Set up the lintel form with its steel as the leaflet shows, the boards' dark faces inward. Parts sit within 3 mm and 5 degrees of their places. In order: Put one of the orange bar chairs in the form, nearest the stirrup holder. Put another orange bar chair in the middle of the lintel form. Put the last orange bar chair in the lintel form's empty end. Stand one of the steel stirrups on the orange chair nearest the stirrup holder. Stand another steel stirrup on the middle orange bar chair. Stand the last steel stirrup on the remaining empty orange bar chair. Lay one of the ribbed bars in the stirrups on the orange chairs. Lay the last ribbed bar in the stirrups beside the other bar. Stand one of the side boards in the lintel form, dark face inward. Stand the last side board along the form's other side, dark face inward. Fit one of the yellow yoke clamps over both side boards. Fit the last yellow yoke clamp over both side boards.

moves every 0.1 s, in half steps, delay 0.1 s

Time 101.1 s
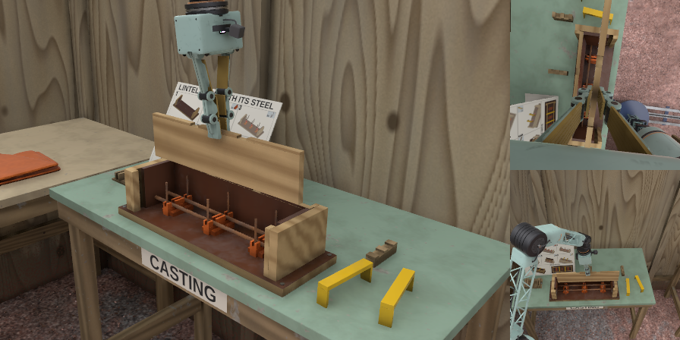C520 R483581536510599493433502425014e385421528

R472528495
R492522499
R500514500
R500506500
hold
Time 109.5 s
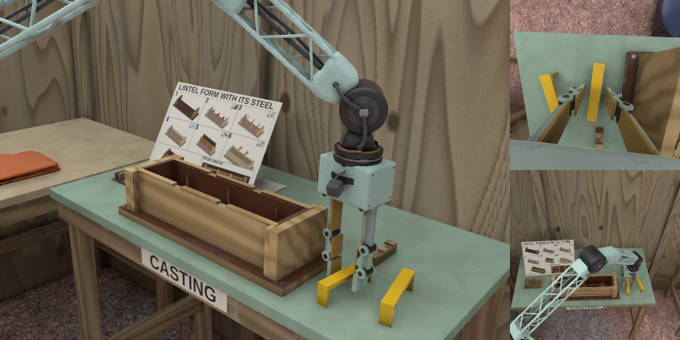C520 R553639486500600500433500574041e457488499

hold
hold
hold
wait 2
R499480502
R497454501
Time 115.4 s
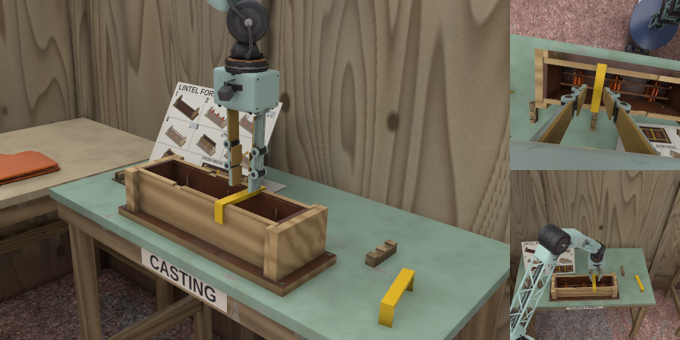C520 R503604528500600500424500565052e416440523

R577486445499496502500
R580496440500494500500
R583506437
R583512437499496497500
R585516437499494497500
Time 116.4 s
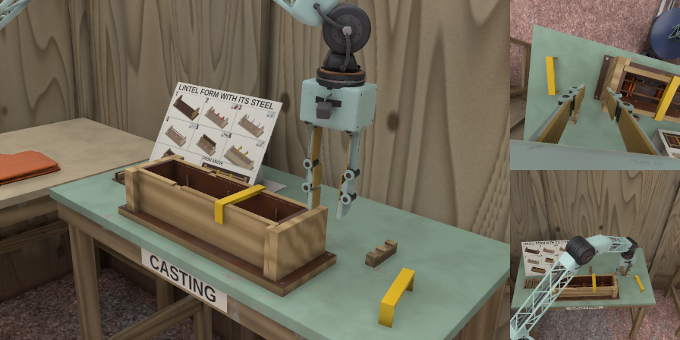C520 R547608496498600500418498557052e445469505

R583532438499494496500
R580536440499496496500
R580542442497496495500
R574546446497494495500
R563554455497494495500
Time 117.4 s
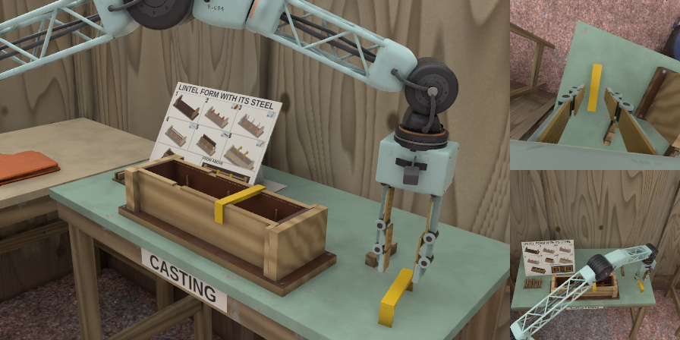C520 R576628474499600500414499550052e466509493

hold
hold
hold
R500514500
R500530500
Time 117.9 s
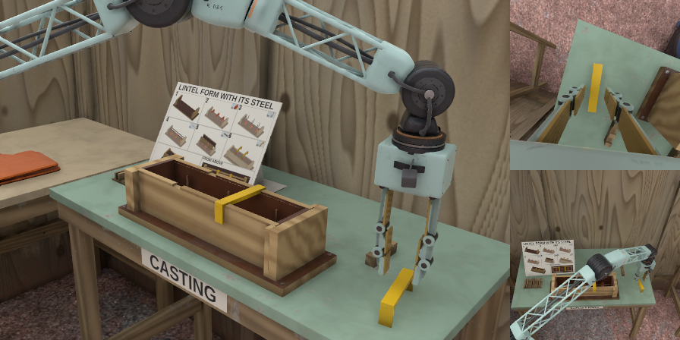C520 R576629474500600500414500550052e466508493

R502542501
R502540501501498498500
R500532500
R498524499
R500514500
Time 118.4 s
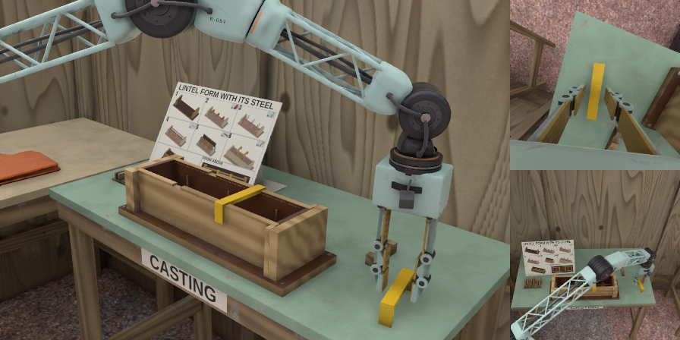C520 R576639474500600500413500550052e467512492

hold
hold
R500500500498500499464
R500500500
hold
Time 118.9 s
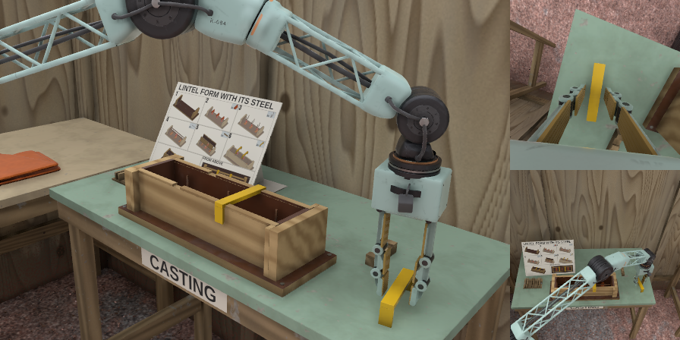C520 R576640475501600499413501550038e467512493

hold
hold
hold
hold
R500500500500500500490
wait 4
R500480500
R497456503500502500500
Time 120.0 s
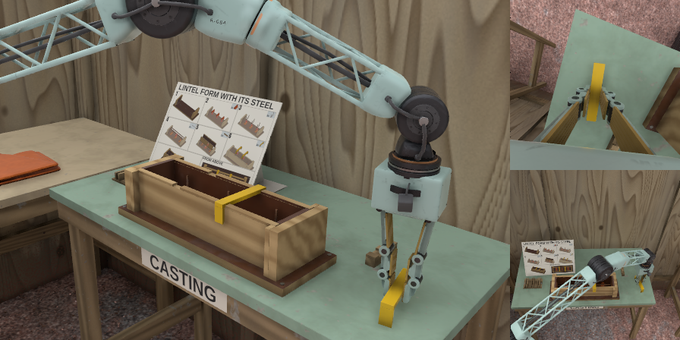C520 R576639474500600499413501550024e467511493

R489426509
R477410518500504500500
R461410529501504503500
R449416540501504503500
R438428549
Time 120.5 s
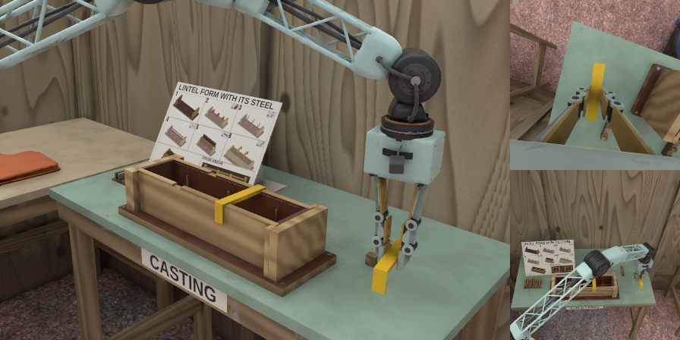C520 R570619480502600500415502552024e458490497

R430436555501504504500
R426448560501504504500
R422456561501504504500
R419462562501504504500
R418466564501504504500
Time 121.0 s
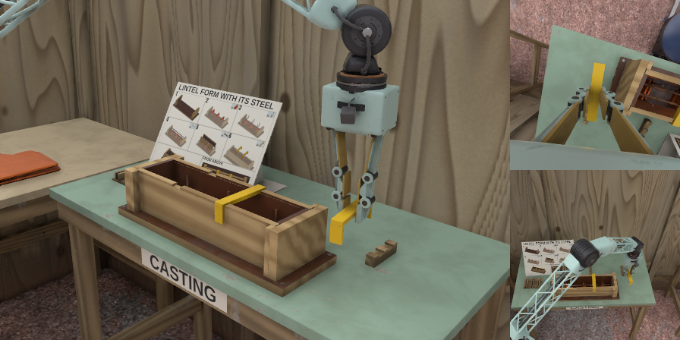C520 R550605495502600499417503556024e441464507

R418472564502504507500
R418476566502504507500
R418480566501504504500
R416480565501504504500
R416482565
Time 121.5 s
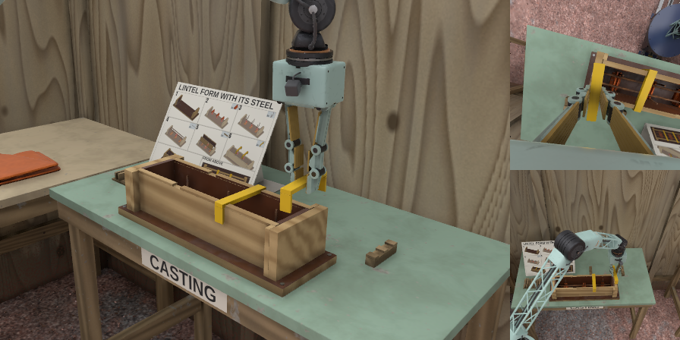C520 R527598513502600499419502559024e425447517

R418486566503504505500
R416488565
R416488565503504505500
R415490567501504504500
R417492568501504504500
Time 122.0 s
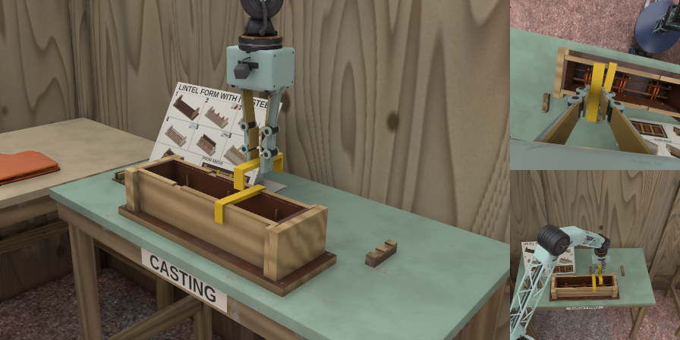C520 R504595531502600499422502562024e409435526

R417496568503504503500
R416500565503504503500
R416506565503504505500
R420512565501504504500
R434524554
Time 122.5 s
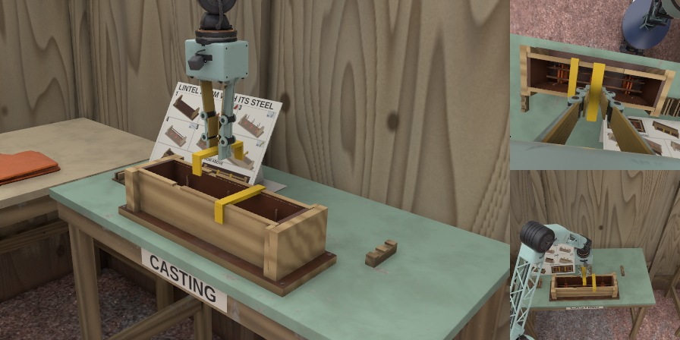C520 R480596549502600499424502565024e396427535

R449532540503502503500
R472534522
R489528509
R499518502501502503500
R500510500
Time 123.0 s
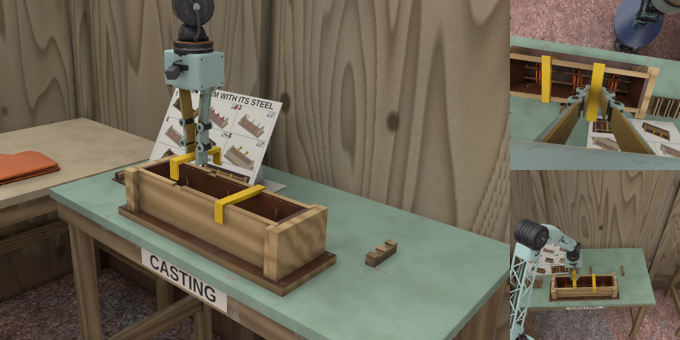C520 R471604557500600500425501566024e397429538

hold
hold
hold
hold
R501504498
R501510498499498502500
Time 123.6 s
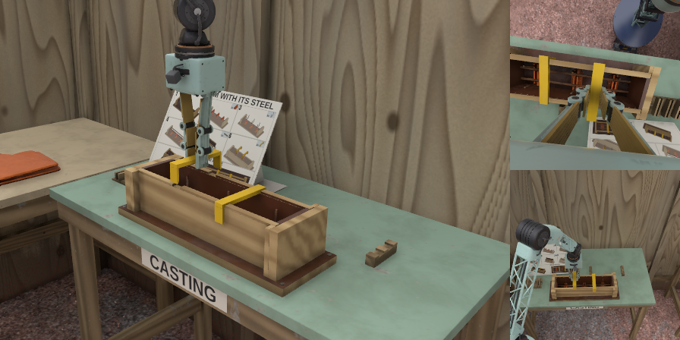C520 R471605557500600500425500567024e398429538

R500516500
R498518499
R498526499
R500530500
R502530501
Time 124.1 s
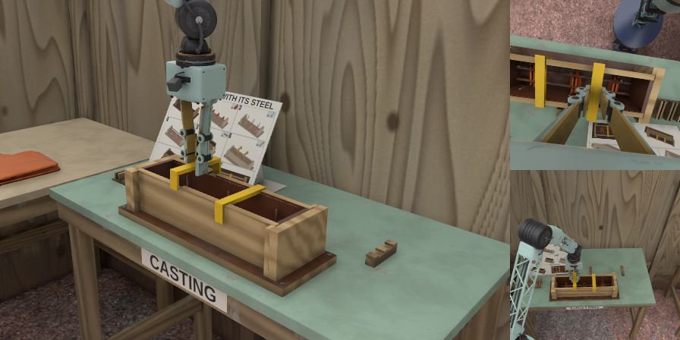C520 R470611557499600500425500566024e403433540

R500526500
R500520500
R500512500
R500506500
R500506500
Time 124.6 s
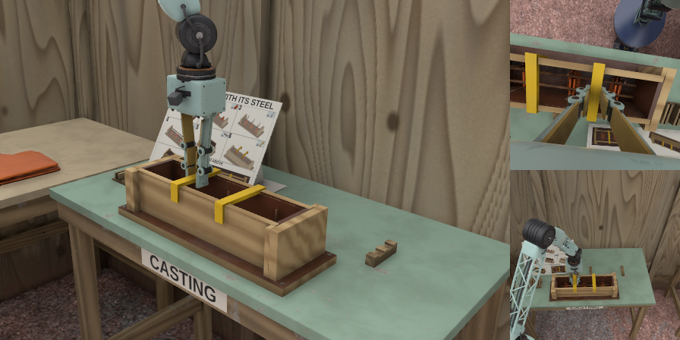C520 R471617557499600499425500566024e407435541

hold
hold
hold
R500502500500500500518
hold
hold
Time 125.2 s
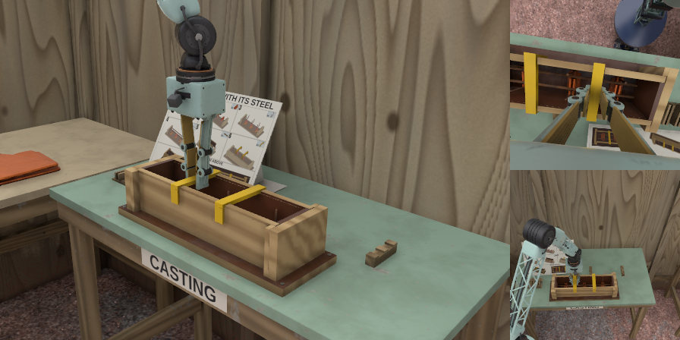C520 R471618557500600499425500566026e407435541

hold
hold
hold
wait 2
R500482500
R500460500
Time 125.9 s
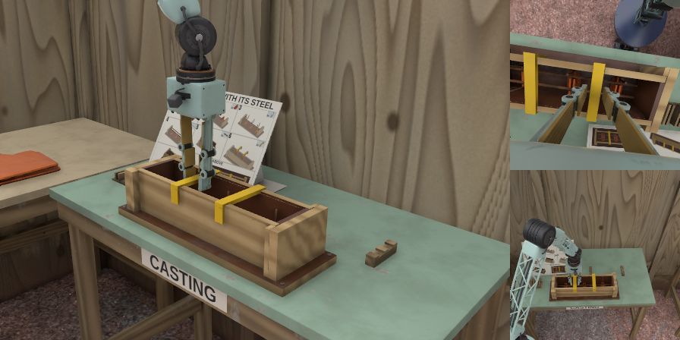C520 R471617557499600499425500566042e406435541

R498434499
R500420500
R500416500
R500422500
R500440500
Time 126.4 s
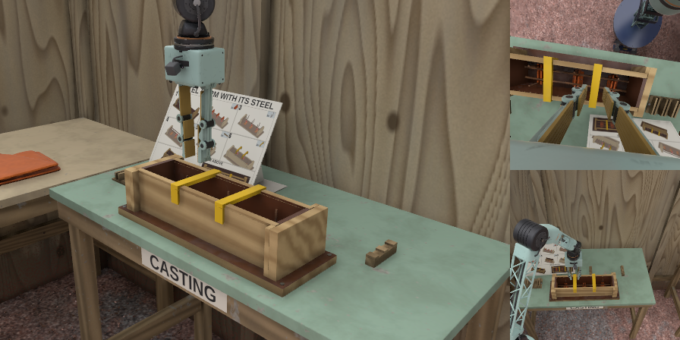C520 R470596557500600500425501566042e392426537

R502460501
R502482501
hold
hold
hold
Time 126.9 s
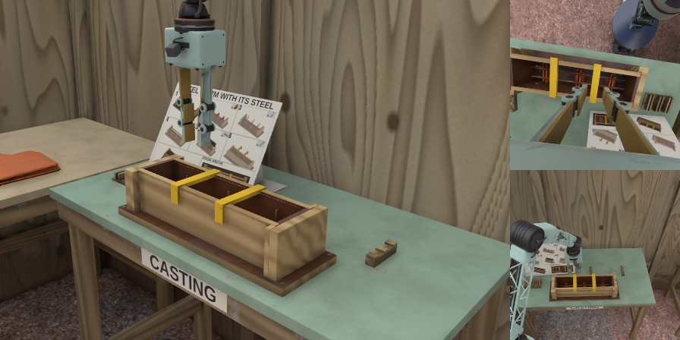C520 R471590557500600499425500566042e388424536

hold
hold
hold
hold
hold
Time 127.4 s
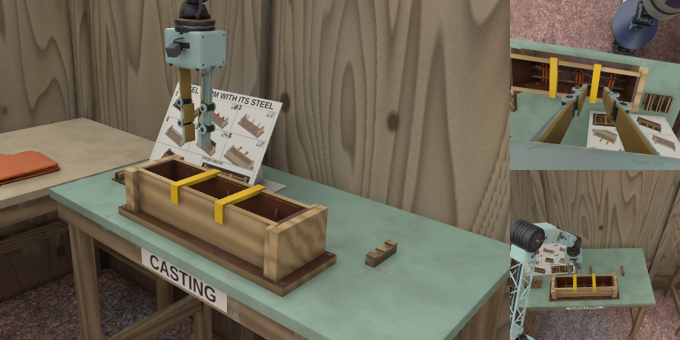C520 R471590557500600499425500566042e389424536

hold
hold
hold
hold
hold
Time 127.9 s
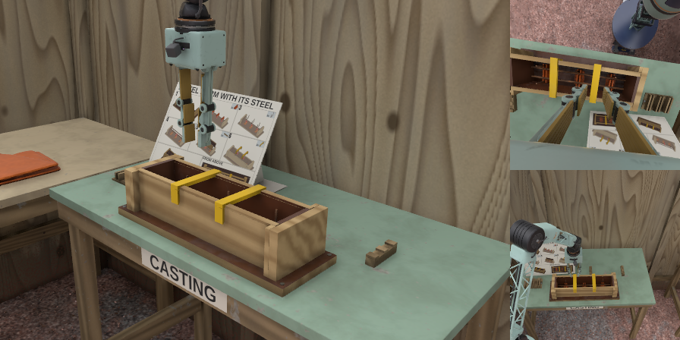C520 R471590557500600499425500566042e389424536

done
